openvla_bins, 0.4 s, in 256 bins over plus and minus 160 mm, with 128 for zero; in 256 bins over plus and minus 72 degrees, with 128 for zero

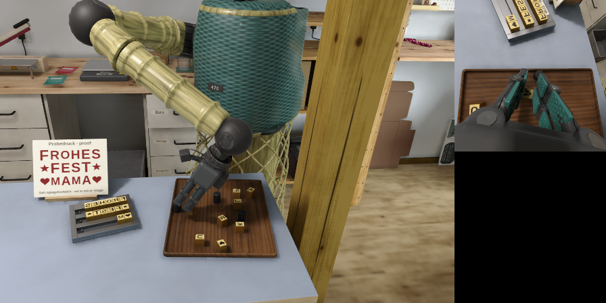R -105 125 938, -52 69 51, 26 -44 86, 21. Base. Camera 1460, 4 -88 -47

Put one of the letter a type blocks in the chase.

78 109 102 129 106 117 1 128 128 128
